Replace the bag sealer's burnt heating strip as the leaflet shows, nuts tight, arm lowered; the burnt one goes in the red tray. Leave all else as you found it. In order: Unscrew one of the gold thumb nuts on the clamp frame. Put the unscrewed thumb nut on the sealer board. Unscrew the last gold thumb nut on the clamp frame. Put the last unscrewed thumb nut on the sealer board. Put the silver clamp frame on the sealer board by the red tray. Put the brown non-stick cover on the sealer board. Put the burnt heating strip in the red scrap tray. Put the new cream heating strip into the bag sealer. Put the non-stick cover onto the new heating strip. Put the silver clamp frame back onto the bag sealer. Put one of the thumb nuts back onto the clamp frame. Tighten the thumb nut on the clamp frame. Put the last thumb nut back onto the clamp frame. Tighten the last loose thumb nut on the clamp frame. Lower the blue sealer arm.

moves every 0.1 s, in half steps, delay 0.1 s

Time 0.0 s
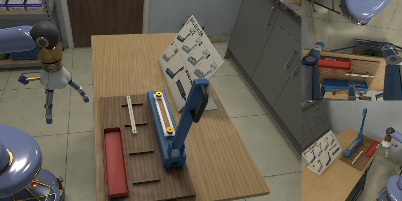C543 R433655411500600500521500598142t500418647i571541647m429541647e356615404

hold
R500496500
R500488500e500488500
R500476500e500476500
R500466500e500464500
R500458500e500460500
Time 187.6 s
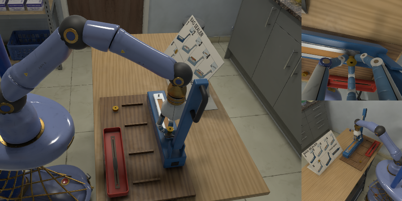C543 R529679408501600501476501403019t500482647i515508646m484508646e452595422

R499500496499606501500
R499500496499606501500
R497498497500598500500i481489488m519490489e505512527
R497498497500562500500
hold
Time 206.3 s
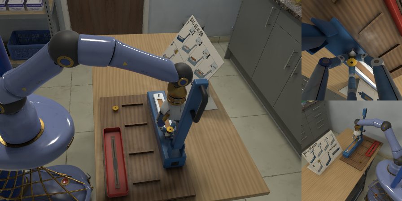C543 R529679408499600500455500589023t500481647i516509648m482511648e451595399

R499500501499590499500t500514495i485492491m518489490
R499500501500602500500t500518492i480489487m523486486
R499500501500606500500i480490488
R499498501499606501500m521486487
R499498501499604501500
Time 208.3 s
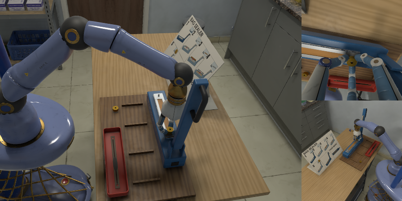C543 R529679409500600500475500403019t500483646i515508646m485510647e452596422

R499498499500606500500
R499498499499606501500
R497498500499598501500
R499498501500560500500
R499498501500520500500
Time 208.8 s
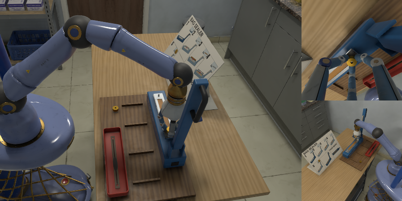C543 R529679408500600500408500462019t500483646i515508646m485510647e453598428

Ri480492489
R499498501500500500500
hold
Rt500513494i484494492m515489491
R499498501500496500500t500504499i495498498m505496498
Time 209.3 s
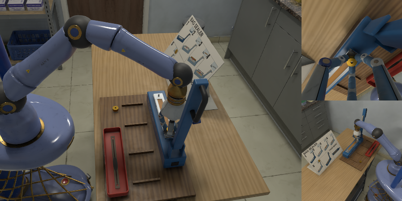C543 R529679408500600500406500466019t500483646i515508646m485510647e453598429

R499498501500494500500t500499500i501500500m499500500
R497498500500486500500t500499500i501500500m499501500
R497500500500472500500t500499499i501501499m499501499
R499500499500442500500t500498499i501501499m498501499
R499500499500412500500t500496500i503502500m496502500
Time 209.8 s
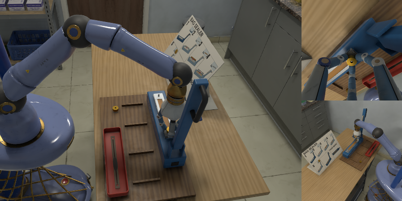C543 R529679408500600500413500451024t500480647i518510647m483511647e452597428

R499500499500396500500t500496500i504502500
R499500499500394500500i503502500m498500500
R499498499500394500500t500499500i501501500
R499498499501394501500
R499500499503394500500
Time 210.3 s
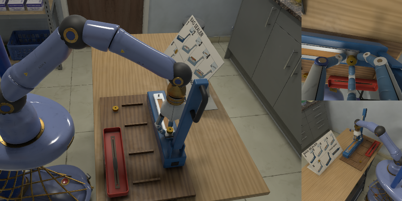C543 R529679408500600500492500400032t500476646i521512646m480512647e452595422

R500500500501394499500
R500498500500394500500
R501500499500394500500
R500500497500394500500e501498484
R500500500501394501500
